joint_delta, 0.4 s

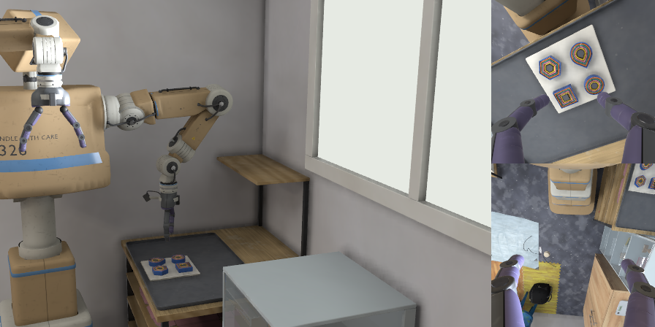R joints 145 -16 -98 72 -84 57 88, 283 25 513, 0 0 -100, 0 100 0, 126, tips 0 -74 146, 0 74 147. L joints -27 103 -71 144 12 -42 58, 18 415 135, 0 0 -100, -89 46 0, 64, tips 0 40 146, 0 -40 146. Torso joints 592. Base. Camera 1780 -155 781, -88 43 -21, 43 90 1

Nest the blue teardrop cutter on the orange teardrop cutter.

done
